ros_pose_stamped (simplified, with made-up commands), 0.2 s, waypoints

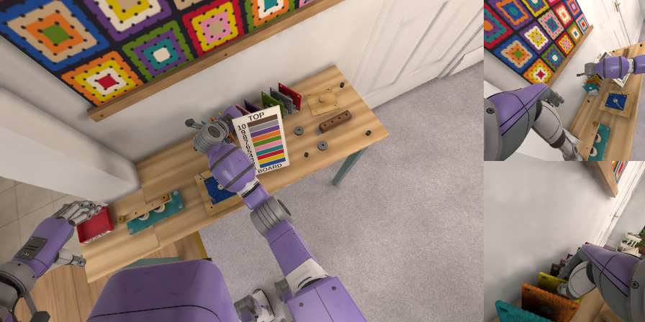R 720 -206 107, 36 1 -93, 37 -92 13, 2, tips 15 38 124, 24 55 126, 6 55 125, -10 40 63. L 441 197 406, 17 0 -98, -81 58 -14, 96, tips 15 12 123, 21 -106 124, 4 -106 125, -13 -107 122. Base. Camera 229 -174 926, 37 -1 -93, -42 -89 -16
right_pose: {position: {x: 0.7199, y: -0.2061, z: 0.1071}, orientation: {x: 0.963, y: 0.199, z: 0.182, w: 0.030}}
right_gripper: {position: 0.0023}
right_thumb: {thumb_x: 0.0150, thumb_y: 0.0376, thumb_z: 0.1239}
right_index: {index_x: 0.0236, index_y: 0.0546, index_z: 0.1255}
right_middle: {middle_x: 0.0060, middle_y: 0.0552, middle_z: 0.1254}
right_ring: {ring_x: -0.0101, ring_y: 0.0404, ring_z: 0.0631}
left_pose: {position: {x: 0.4406, y: 0.1975, z: 0.4063}, orientation: {x: -0.459, y: 0.884, z: -0.040, w: 0.077}}
left_gripper: {position: 0.0960}
left_thumb: {thumb_x: 0.0151, thumb_y: 0.0120, thumb_z: 0.1231}
left_index: {index_x: 0.0211, index_y: -0.1057, index_z: 0.1242}
left_middle: {middle_x: 0.0040, middle_y: -0.1062, middle_z: 0.1253}
left_ring: {ring_x: -0.0125, ring_y: -0.1069, ring_z: 0.1215}
base: {forward: 0.0000, left: 0.0000, turn_left: 0.000}

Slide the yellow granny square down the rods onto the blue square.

right_pose: {position: {x: 0.7200, y: -0.2061, z: 0.1275}, orientation: {x: 0.962, y: 0.199, z: 0.183, w: 0.030}}
right_gripper: {position: 0.0000}
right_thumb: {thumb_x: 0.0169, thumb_y: 0.0513, thumb_z: 0.1190}
right_index: {index_x: 0.0219, index_y: 0.0465, index_z: 0.1226}
right_middle: {middle_x: 0.0055, middle_y: 0.0482, middle_z: 0.1224}
right_ring: {ring_x: -0.0101, ring_y: 0.0404, ring_z: 0.0607}
base: {forward: 0.0001, left: 0.0000, turn_left: 0.000}
